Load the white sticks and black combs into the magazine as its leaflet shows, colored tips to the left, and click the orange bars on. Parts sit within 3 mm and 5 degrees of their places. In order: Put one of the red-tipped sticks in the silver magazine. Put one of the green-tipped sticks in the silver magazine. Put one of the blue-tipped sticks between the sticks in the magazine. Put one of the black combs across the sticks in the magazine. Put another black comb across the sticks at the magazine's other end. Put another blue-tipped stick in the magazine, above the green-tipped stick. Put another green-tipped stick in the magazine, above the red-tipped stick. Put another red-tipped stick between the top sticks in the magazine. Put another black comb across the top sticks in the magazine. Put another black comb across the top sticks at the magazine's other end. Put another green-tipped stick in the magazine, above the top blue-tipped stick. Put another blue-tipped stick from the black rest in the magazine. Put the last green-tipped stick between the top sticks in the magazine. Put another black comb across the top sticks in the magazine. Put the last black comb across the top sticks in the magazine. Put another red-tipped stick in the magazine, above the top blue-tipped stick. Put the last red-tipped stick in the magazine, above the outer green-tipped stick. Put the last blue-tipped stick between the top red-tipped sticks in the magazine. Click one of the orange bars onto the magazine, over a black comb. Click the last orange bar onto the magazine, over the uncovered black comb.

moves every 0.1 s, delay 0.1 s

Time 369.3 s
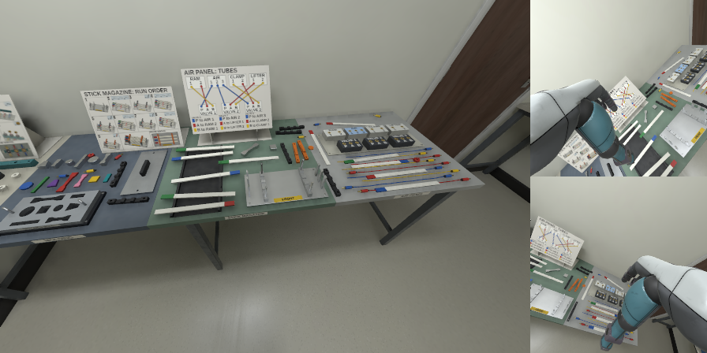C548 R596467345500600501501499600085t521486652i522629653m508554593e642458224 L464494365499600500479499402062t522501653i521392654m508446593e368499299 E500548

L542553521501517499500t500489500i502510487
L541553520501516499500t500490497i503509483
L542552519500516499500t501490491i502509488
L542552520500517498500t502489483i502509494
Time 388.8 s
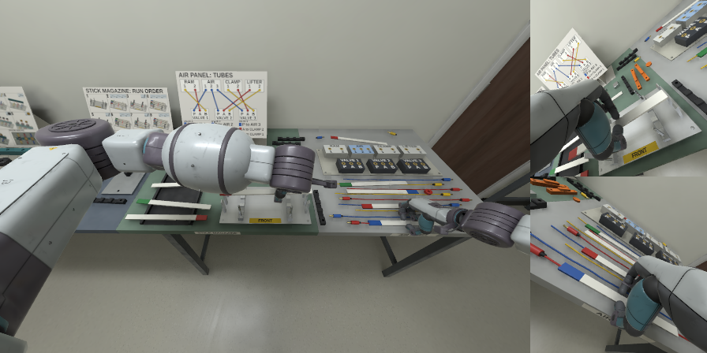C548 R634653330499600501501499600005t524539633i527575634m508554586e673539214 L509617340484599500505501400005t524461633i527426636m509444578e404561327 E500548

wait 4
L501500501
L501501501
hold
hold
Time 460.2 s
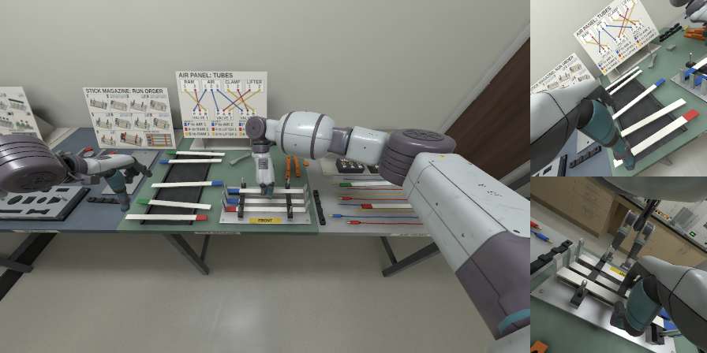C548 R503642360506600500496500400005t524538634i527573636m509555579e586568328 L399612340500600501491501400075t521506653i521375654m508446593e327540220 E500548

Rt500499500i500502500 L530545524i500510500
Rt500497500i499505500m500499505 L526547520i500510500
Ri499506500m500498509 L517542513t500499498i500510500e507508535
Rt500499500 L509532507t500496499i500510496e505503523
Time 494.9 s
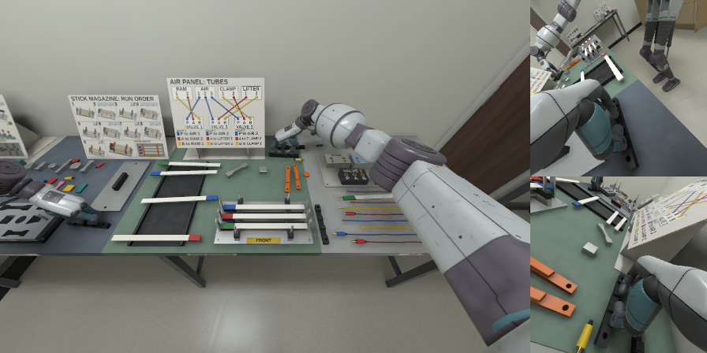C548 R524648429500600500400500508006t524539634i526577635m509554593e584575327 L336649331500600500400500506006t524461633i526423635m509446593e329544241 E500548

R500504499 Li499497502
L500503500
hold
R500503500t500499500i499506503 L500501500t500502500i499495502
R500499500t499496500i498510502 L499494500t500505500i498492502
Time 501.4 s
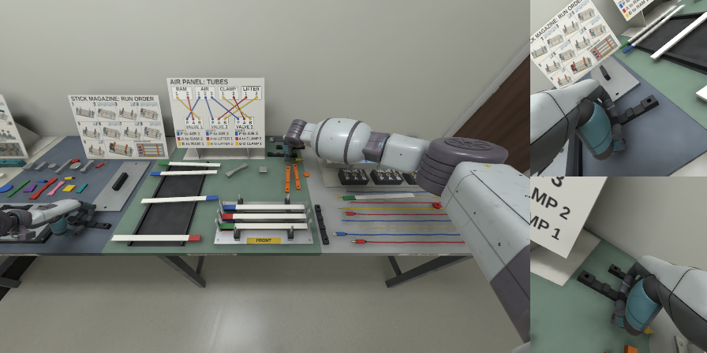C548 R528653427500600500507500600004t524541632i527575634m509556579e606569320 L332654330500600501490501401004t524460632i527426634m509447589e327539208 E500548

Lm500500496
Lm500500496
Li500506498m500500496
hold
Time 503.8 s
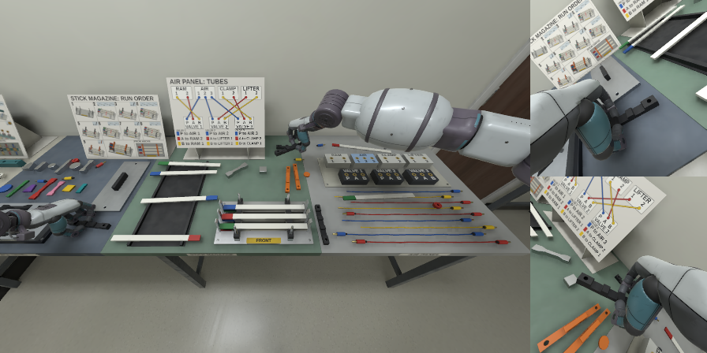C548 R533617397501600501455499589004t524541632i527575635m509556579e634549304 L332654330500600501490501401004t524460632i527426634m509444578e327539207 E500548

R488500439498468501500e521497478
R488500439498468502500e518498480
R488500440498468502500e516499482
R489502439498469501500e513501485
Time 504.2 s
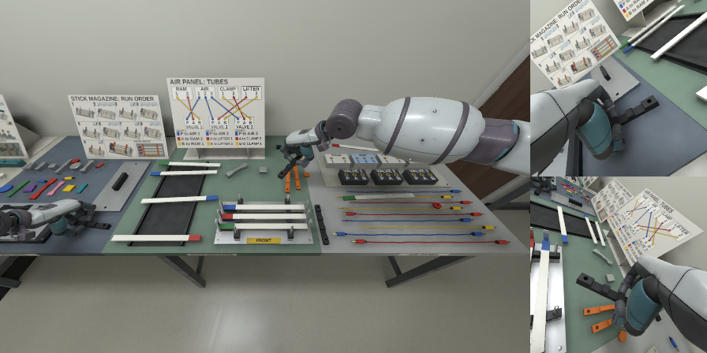C548 R528617373500600502421499562004t524541632i527575635m509556579e643548295 L332654330500600501490501401004t524460632i527426634m509444578e327539208 E500548

R489500440498469501500t502505498i501494497e510502488
R488502441498469501500e507504491
R489504444498470501500e504506494
R491509454498475501500e501508497
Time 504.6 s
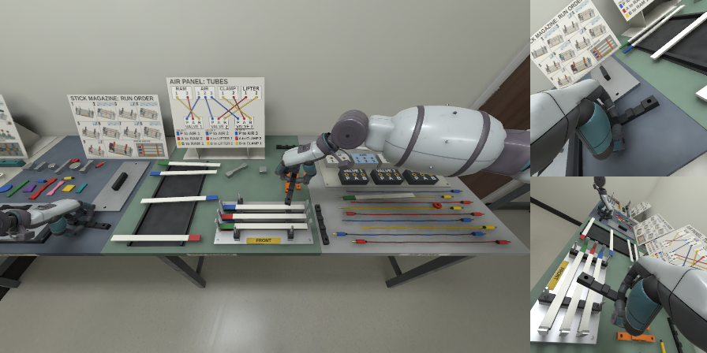C548 R524617350499600501403499524004t525541632i527575634m509556579e647548289 L332654330500600501490501401004t524460632i527426634m509444578e327539207 E500548

R493515466498482501500e500509499
R496519481498490500500
R498517491
R499510498499499500500
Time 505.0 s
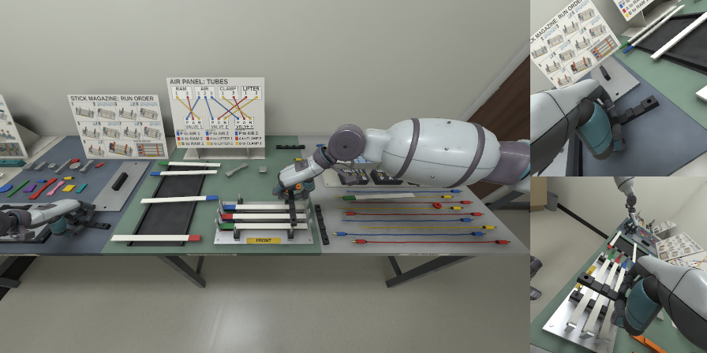C548 R522623338498600500400498502004t525541632i527575634m509556579e647552288 L332654330500600501490501401004t524460632i527426634m509444578e327539207 E500548

hold
hold
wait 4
R500502501
R500503501499500500500
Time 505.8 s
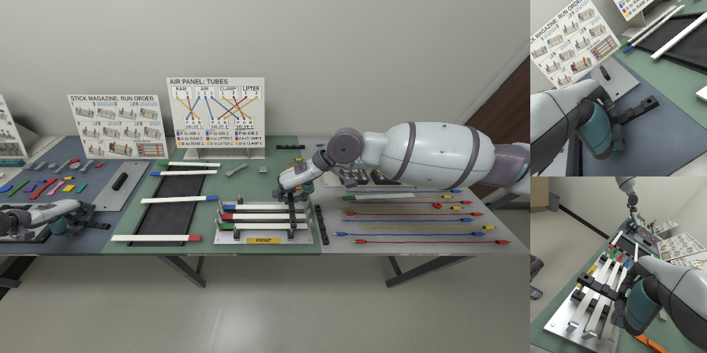C548 R522624337498600499400498502004t525541632i527575634m509556579e647553289 L332654330500600501490501401004t524460632i527426634m509444578e327539207 E500548

R500505501498499501500
R500506501
R500507501498500501500
R499506500
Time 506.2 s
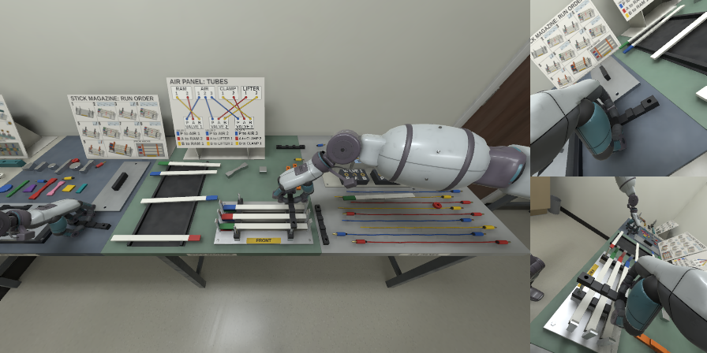C548 R522627338497600497400497501004t525541632i527575634m509556579e647554289 L332654330500600501490501401004t524460632i527426634m509444578e327539207 E500548

R499506500
R499507500499500500500
R500507500
R500507500
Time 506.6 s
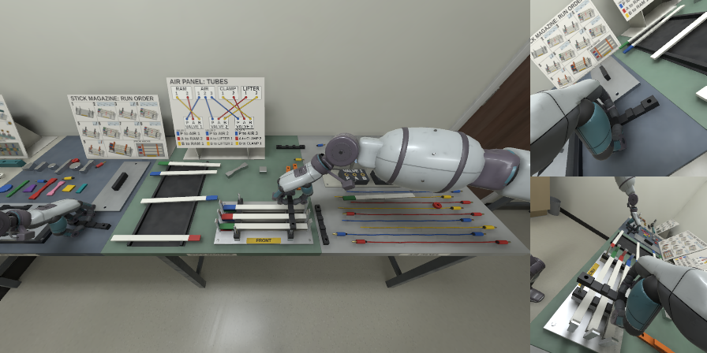C548 R522629338497600496400497502004t525541632i527575634m509556579e646555289 L332654330500600501490501401004t524460632i527426634m509444578e327539207 E500548

R500506500 Lt502494498i501506498
R500505500
Rt500505499
hold
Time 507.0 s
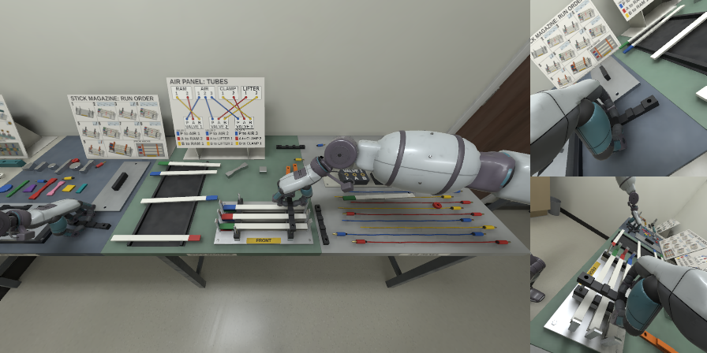C548 R522631337497600496400497502004t525541632i527575634m509556579e646557289 L332654330500600501490501401004t525460632i527426634m509444578e327539207 E500548

hold
Ri501493497
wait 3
R499501500
R499503500
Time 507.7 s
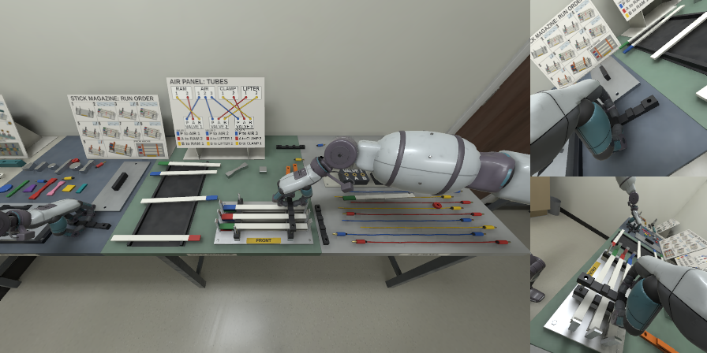C548 R522631338497600496400497502004t524541633i527575635m509556579e646557289 L332654330500600501490501401004t525460632i527426634m509444578e327539207 E500548

R499506500
R500509500
R500512500
R500514500e498503501
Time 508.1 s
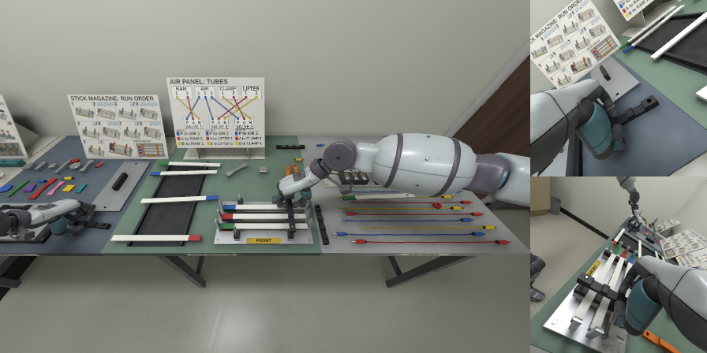C548 R522635337497600496400497502004t524541633i527575635m509556579e646558289 L332654330500600501490501401004t525460632i527426634m509444578e327539207 E500548

R499514500e499503501
R500513500e498504501
R500511499e499505500
R500507500e499503500
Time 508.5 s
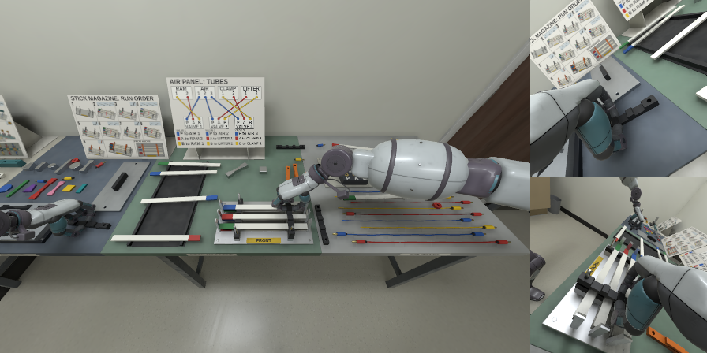C548 R522640337497600496400497502004t524541633i527575635m509556579e645560289 L332654330500600501490501401004t525460632i527426634m509444578e327539207 E500548

Re500501500
R500502500
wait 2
Rt501503499i501497498
Rt499500500i500499500
Rt500499500i500501500
Rt500499500
Rt500499500i500501500
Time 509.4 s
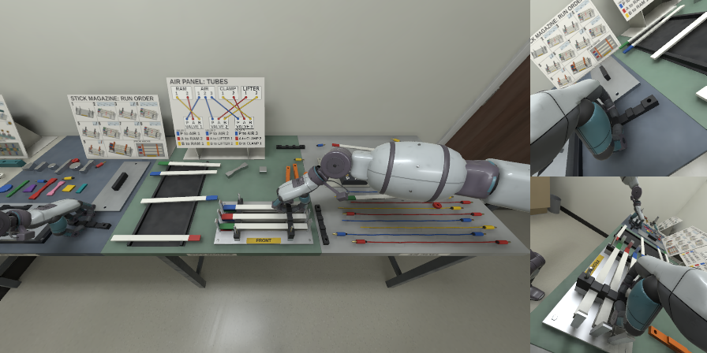C548 R522641337497600496400497502006t524540633i527576635m509556579e645560289 L332654330500600501490501401004t525460632i527426634m509444578e327539207 E500548

Rt500499500i500501500
Rt500496500i499503500
hold
Rt501498500i500502500m500499503
Ri500501500m500499506
Rm500499506
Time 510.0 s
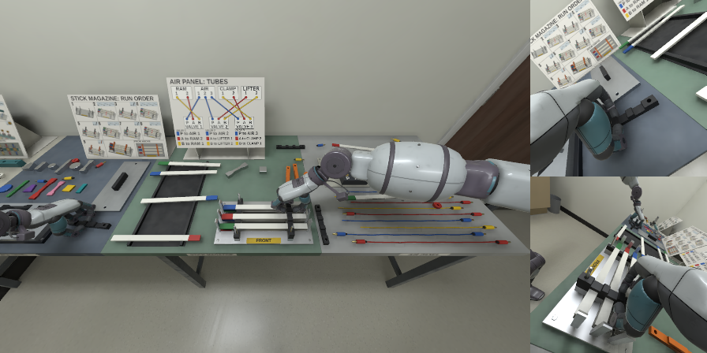C548 R522641337497600496400497502011t524536633i526579635m509556579e645560289 L332654330500600501490501401004t525460632i527426634m509444578e327539207 E500548

Rm500499506
Rm500500506
Rm500500506
hold
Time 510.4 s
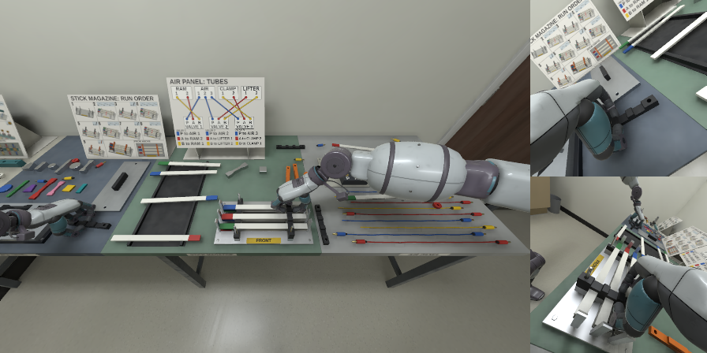C548 R522641337497600496400497502010t525536633i526580635m509554588e645560289 L332654330500600501490501401004t525460632i527426634m509444578e327539207 E500548

R499499500t499498500i499502500 L500502499
R499491500t499497500i499504500m500500501 L500499499
R500481500m500500501 L500495499
R503470501m500500501 L499485499
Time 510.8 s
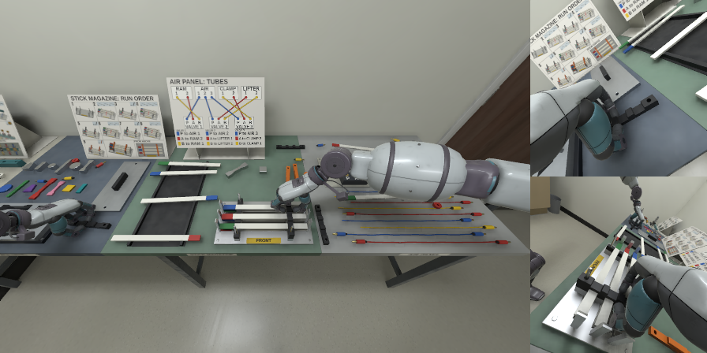C548 R522640337497600496400497501013t524535633i526582635m509554592e645560289 L332654330500600501490501401004t525460632i527426634m509444578e327539207 E500548

R508466502 L500474500
R520469505500499500500e511485489 L502463500501500500500e501499480
R534480508e515487482 L504456500501501500500
R550491514500499500500e521489473 L512452500501503500500
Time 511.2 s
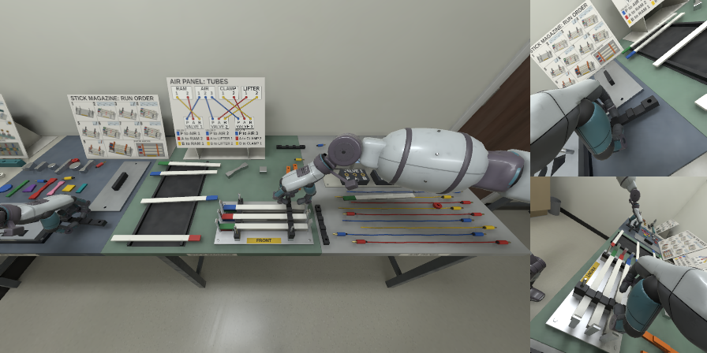C548 R525628338497600496400497501015t524533633i525584635m509554593e648555287 L332645330500600501490501401004t525460632i527426635m509444578e328538202 E500548

R561500516500499499500e521494469 L522451501500506500500
R567503517501499499500e520496468 L536454502500510500500
R568502517e517494471 L546459503500514499500
R568501518500499499500 L556471504500516499500
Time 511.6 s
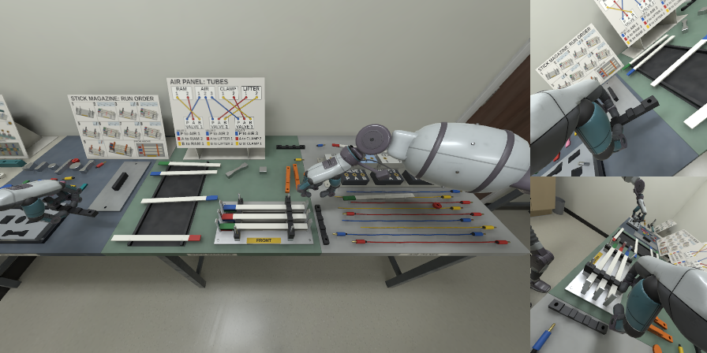C548 R548626344497600497400497500015t524533633i525584635m509554593e656552275 L340626330500600502482502402004t525460632i527426635m509444578e329538195 E500548

R568499519501498499500 L561482505500518499500
R568501518 L567493505499519499500
R568502518500499498500e507495485 L570499505499520499500
R568502518500499498500e505494489 L571500505499520499500e497505531
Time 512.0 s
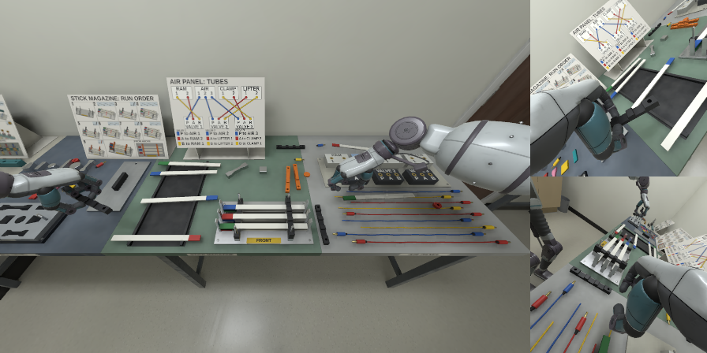C548 R575626351497600499400497498015t524533633i525584635m509554593e662551264 L364617331501600503460503409004t525460632i527426635m509444578e328538199 E500548

R567502518501499498500e504495492 L570500505500520499500e496506535
R566507517501499498500 L570501504500521499500
R563511517 L571501504500521499500
R553518514500499498500 L571500505500520499500t500494499i501506497
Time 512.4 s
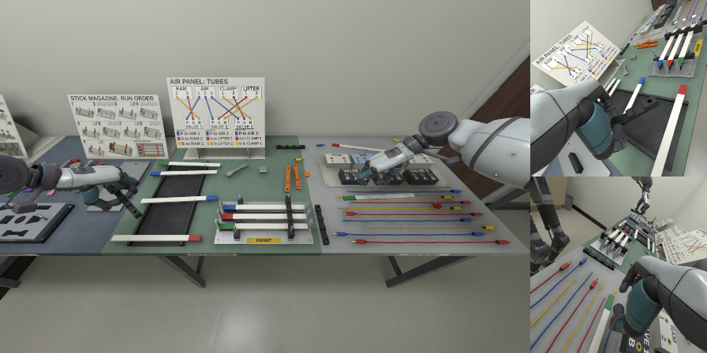C548 R602627358498600499400498496015t524533633i525584635m509554593e664549260 L391617333501600502436502423004t525460632i527426635m509444578e327539212 E500548

R540524511 L570500505500520499500
R523524507 L570500504499520499500
R511520504e497503505 L570501504499520499500e509504561
R502511501 L570500504500520499500e513504564
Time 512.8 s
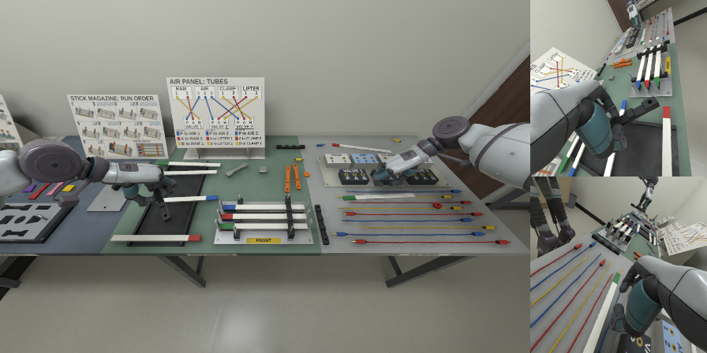C548 R619635362499600499400499496015t524533633i525584635m509554593e662552262 L419617334501600502417502444004t524460633i527426635m509444578e328541232 E500548

L570499504500520499500e517502566
L570500504500520499500e522504568
R500501500 L570500505500520499500e527504569
L567502504500519499500e531506566
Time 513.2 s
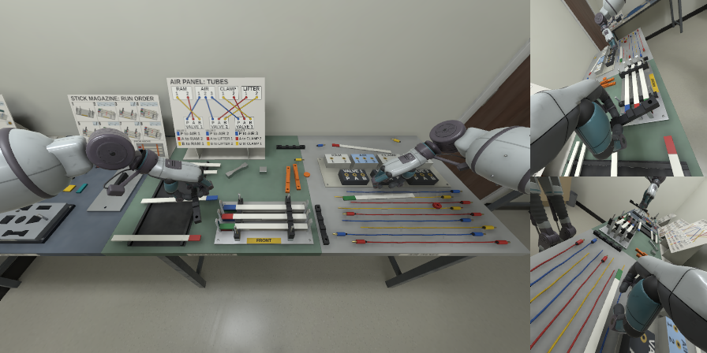C548 R620637362500600499400500495015t524533633i525584635m509554593e662553263 L448617336502600501405502469004t524460633i527426635m509444578e335542259 E500548

L562504504500517499500e534508561
L549511502500514499500e530510548
L535516502500510499500e523510534
L518519500e514510518
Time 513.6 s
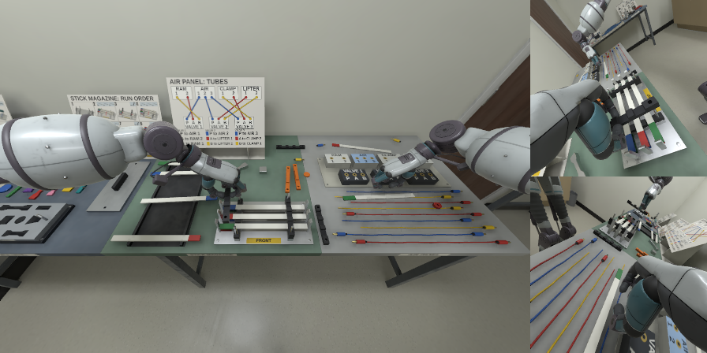C548 R620638362500600499400500496015t524533633i525584635m509554593e662553263 L472619337502600500400502493004t524460633i527426635m509444578e347545284 E500548

L506517500501502500500e506508507
L500511500e501504501
hold
hold
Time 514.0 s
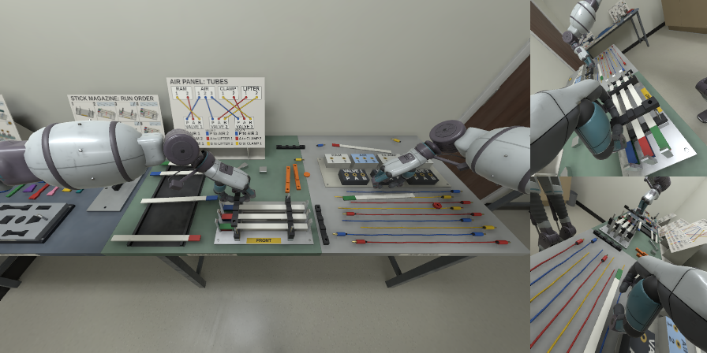C548 R620638362500600499400500496015t524533633i525584635m509554593e662553263 L477626337502600500400502498004t524460633i527426635m509444578e352548289 E500548

hold
hold
hold
hold
hold
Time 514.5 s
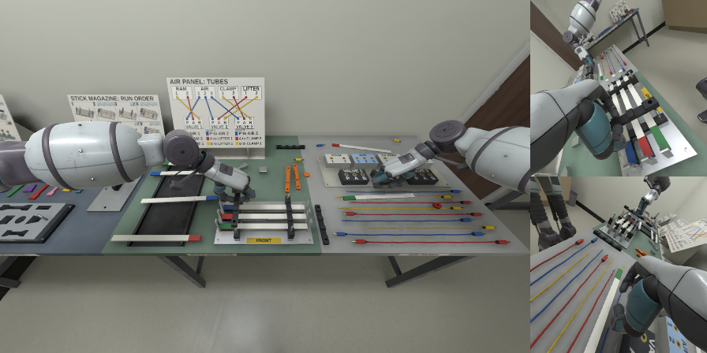C548 R620638362500600499400500496015t524533633i525584635m509554593e662553263 L477626337502600500400502498004t524460633i527426635m509444578e351548289 E500548

hold
L500500499
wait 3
R500506499 L500501500499500500500
R500514499501500500500 L500503499
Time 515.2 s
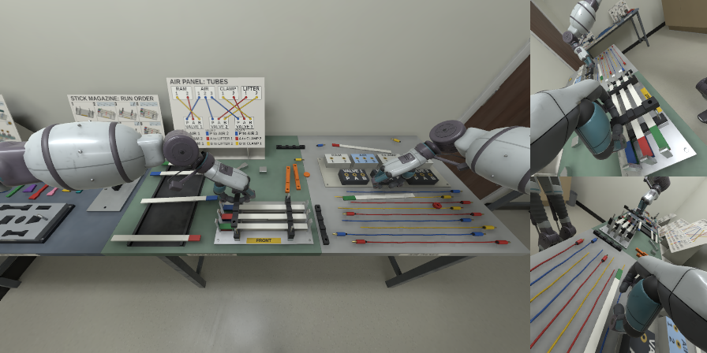C548 R620638362500600499400500496015t524533633i525584635m509554593e662553263 L477626337502600500400502498004t524460633i527426635m509444578e351548289 E500548

R501522499 L500505499498501499500
R501525499 L499506499498501499500
R500524499 L499507499498500500500
R500521499 L499508499498500500500
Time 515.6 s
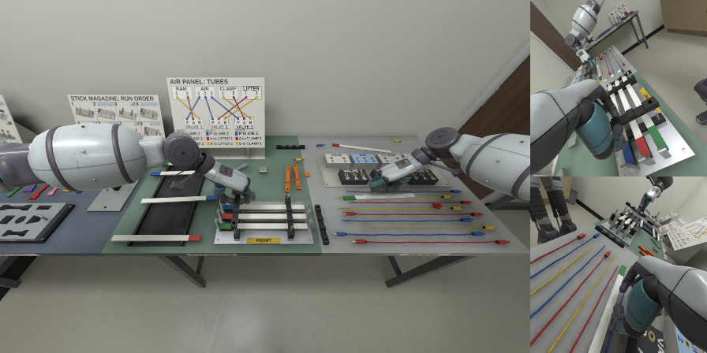C548 R620645362500600500400500495015t524533633i525584635m509554593e661555264 L477627336503600498400503499004t524460633i527426635m509444578e351549289 E500548

R500514499 L500508499
R500510499 L500508500
L500507500
Ri500500501 L500506500
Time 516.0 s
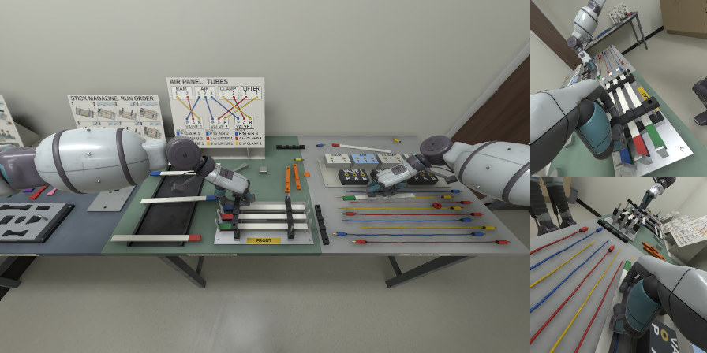C548 R620651362500600500400500496015t524533633i526583634m509554593e661558265 L477631336503600496400503499004t524460633i527426635m509444578e352551289 E500548

hold
hold
Ri500501502
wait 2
Ri499501502
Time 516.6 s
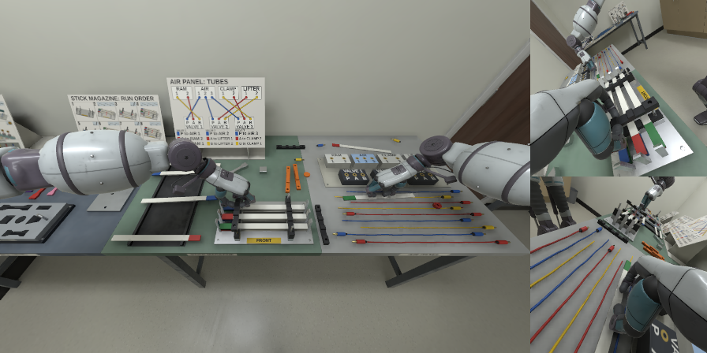C548 R620651362500600500400500496015t524533633i526582635m509554593e661558265 L477632336503600496400503499004t524460633i527426635m509444578e352552289 E500548

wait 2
R501503497i499502502 L500501500
R500503494e503494495 L500503500
R500503489 L501507499
R500503485 L501510499
R501503484i499503502 L501512499e502502502
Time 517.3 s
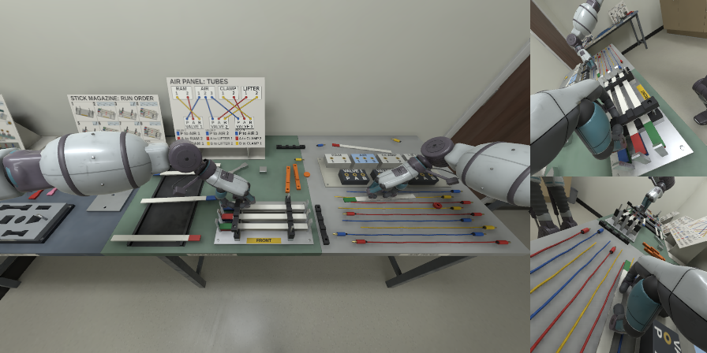C548 R620651359500600500400500496015t524533633i526582635m509554593e662556263 L477634336503600496400503499004t524460633i527426635m509444578e352552289 E500548

R501503487 L500514500
R500503492 L500515500
R500503496 L500515499
Ri499503502 L501511499
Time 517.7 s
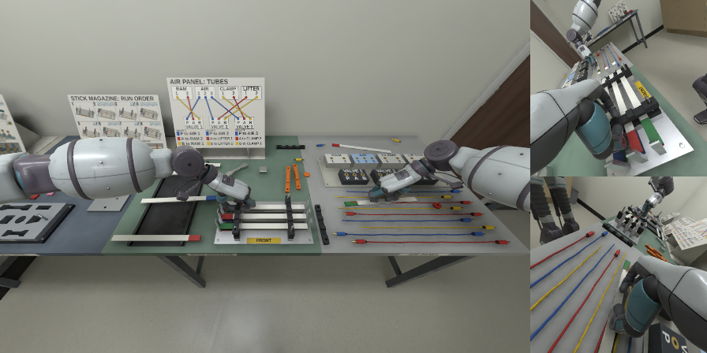C548 R620651355500600500400500496015t524533633i526583635m509554593e663555260 L477639336503600496400503498004t524460633i527426635m509444578e353554290 E500548

L501508500
hold
hold
hold
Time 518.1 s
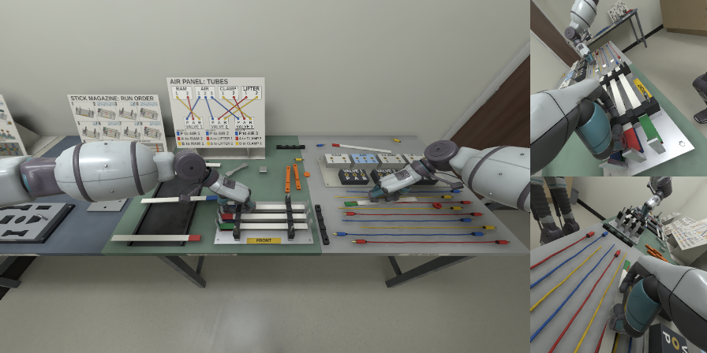C548 R620651355500600500400500496015t524533633i526583635m509554593e663555259 L477642336503600496400503499004t524460633i527426635m509444578e354556290 E500548

R500495500 L500501499t501497499i500503499
R500485500 Lt500501500i500501500
R501472500i500501501 Li500499500
R500463499500499500500i500498499 Lt500501500
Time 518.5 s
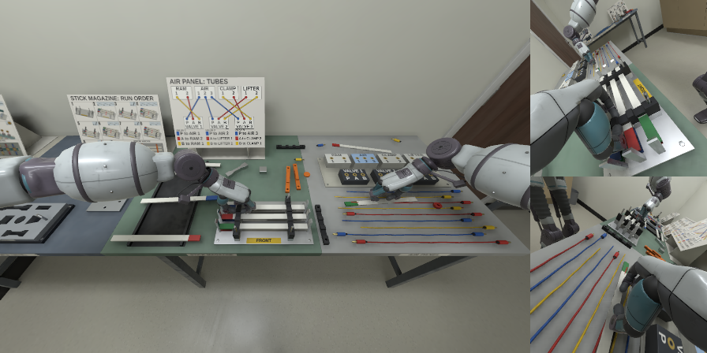C548 R620647355500600500400500496016t524533633i525586637m509554593e664554258 L477642336503600496400503499005t524461633i527426635m509444578e353556290 E500548

R500461500500494500500 Lt500501500i500499500
R501465500500489500500i500498498 Li500499500
R501473501499481500500i500499499e495494514 Lt500504500i499496500
R502479501499476500500e492496522 L500500501t500503500
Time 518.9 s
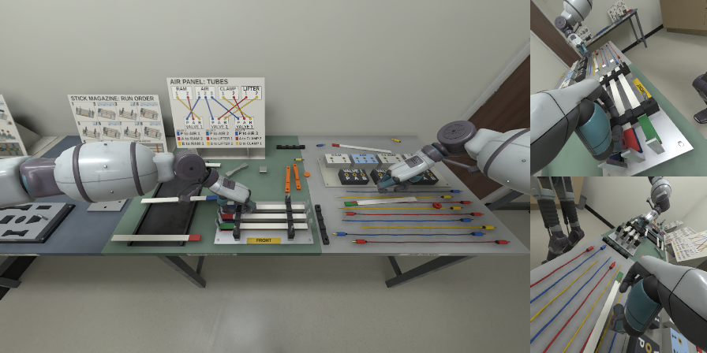C548 R620633355500600501401500486015t524533633i525583635m509554593e665551257 L477642336503600496400503499007t523462633i527424635m509444578e353556290 E500548

R501485501499472500500e490498525 Li500497500m500501503
R502489501499470500500e489500526 Lt501500500m500500507
R502492501499469500500 Lt501499500i500499500m500500507
R502495501499469499500 Lm500500507
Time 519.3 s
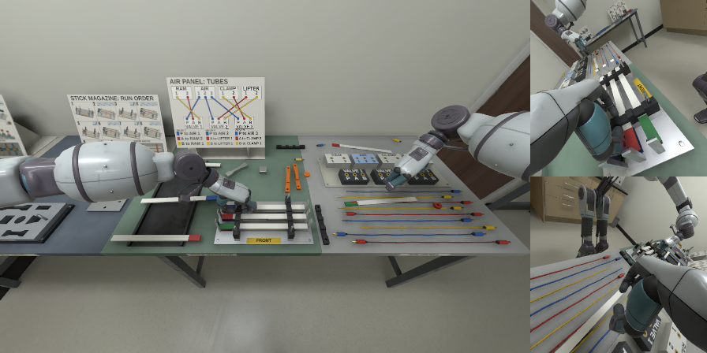C548 R621626355499600501417500445015t524533633i526583635m509554593e661550267 L477642336503600496400503499011t524464633i526421635m509445584e353556290 E500548

R502498501499470499500 Lm500501506
R502500500499470499500 Lm500501506
R502502500499470499500e489499520
R502503500499469499500
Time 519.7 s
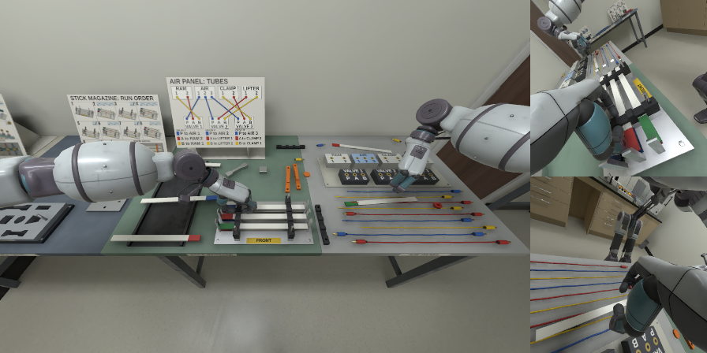C548 R622625355499600501442500419015t524533633i526583635m509554593e657550273 L477642336503600496400503499010t524464633i526420635m509446591e353556290 E500548

R501505501499469499500
R501508500500470499500
R501512500500471499500 Lm500500501
R502514499499473499500e494500509
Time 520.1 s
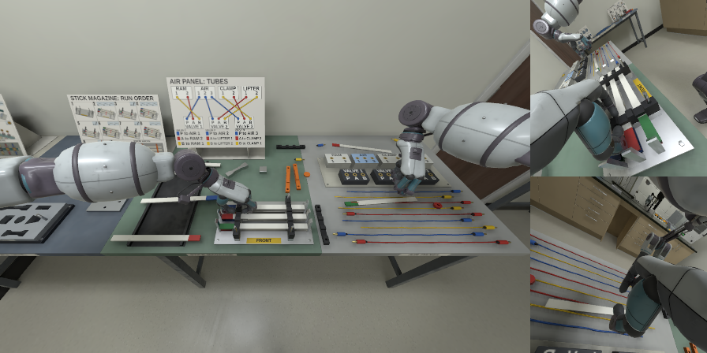C548 R623628355500600501480501402015t524533633i526583635m509554593e654551279 L477642336503600496400503499010t524464633i526420635m509446592e353556290 E500548

R501518500499478500500
R501521501500485500500
R501522500500492499500
R501518500
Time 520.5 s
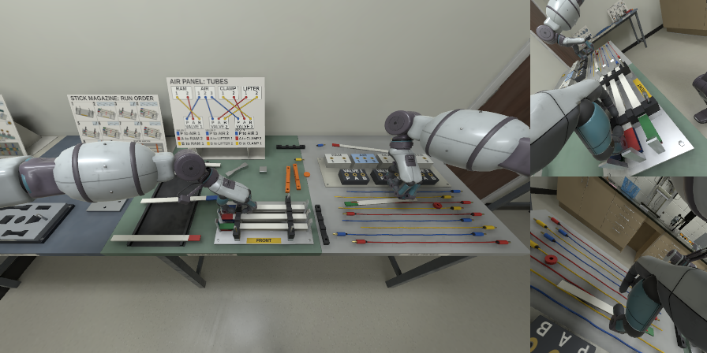C548 R624635355499600500507500400015t524533633i526583635m509554593e652552282 L477642336503600496400503499010t524464633i526420635m509446593e353556290 E500548

R500510500
hold
hold
hold
hold
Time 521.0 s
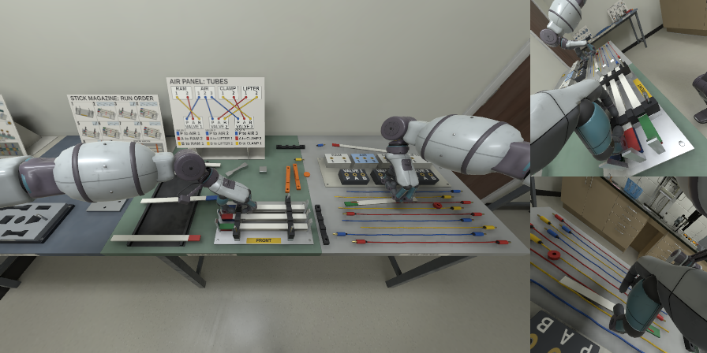C548 R624639355500600500508500400015t524533633i526583635m509554593e651554283 L477642336503600496400503499010t524464633i526420635m509446593e353556290 E500548

R500501500
hold
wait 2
R499505499
R499511498
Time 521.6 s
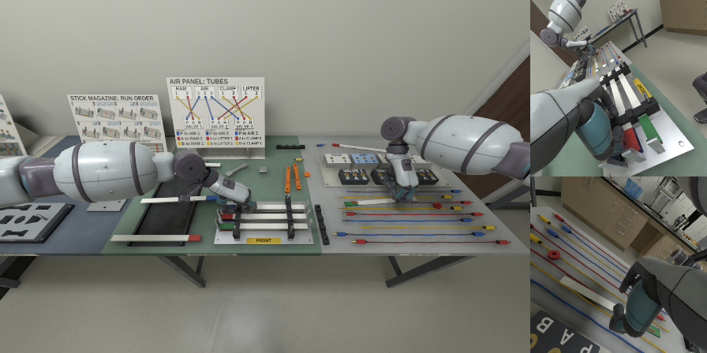C548 R624639355500600500508500400015t524533633i526583635m509554593e651554282 L477642336503600496400503499010t524464633i526420635m509446593e353556290 E500548

R499519498
R499522499
R499522499
R499520499e497505503
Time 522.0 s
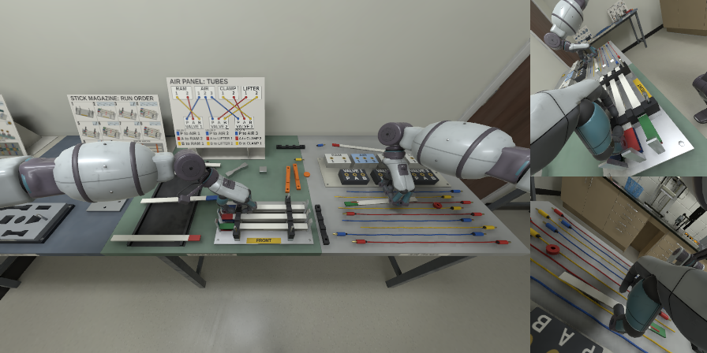C548 R623645354500600500508500400015t524533633i526583635m509554593e650557283 L477642336503600496400503499010t524464633i526420635m509446593e353556290 E500548

R500516499e497504503
R500514499e498503502
R500509500
R500507500
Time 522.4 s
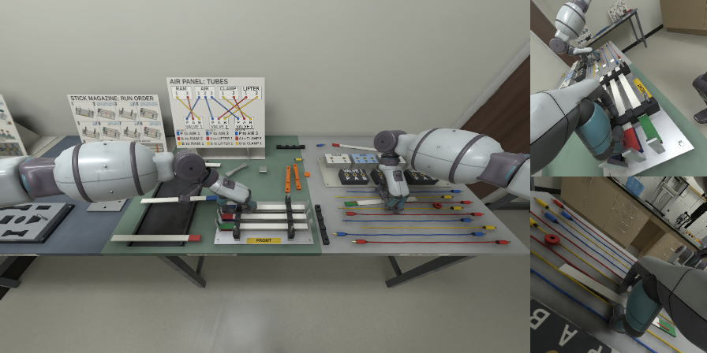C548 R623652354500600500508500400015t524533633i526583635m509554593e649559284 L477642336503600496400503499010t524464633i526420635m509446593e353556290 E500548

hold
hold
R500505500500500501500i500501502
Rt501500501
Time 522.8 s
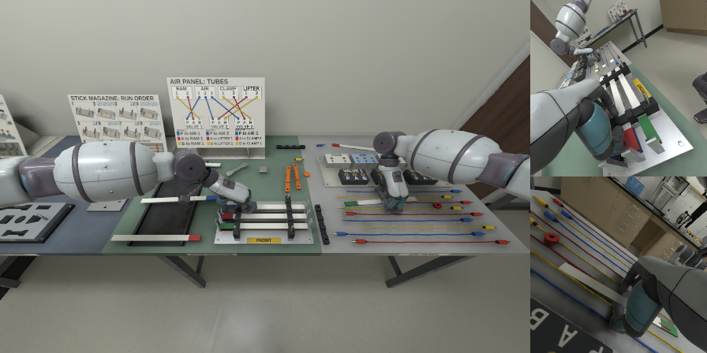C548 R623653354501600500508500400015t524533633i526583634m509554593e649559285 L477642336503600496400503499010t524464633i526420635m509446593e354556290 E500548

hold
Rt500503501i500498502
R500504501t500505500i500496501
hold
Ri500496501
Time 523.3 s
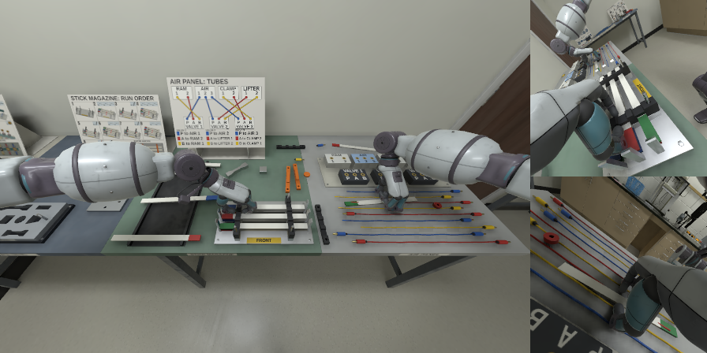C548 R623652354500600500508500400012t524535633i526581634m509554593e649559285 L477642336503600496400503499010t524464633i526420635m509446593e354556290 E500548

Ri500496501
hold
Rt500502500i500497501
Rt500503500i500501501
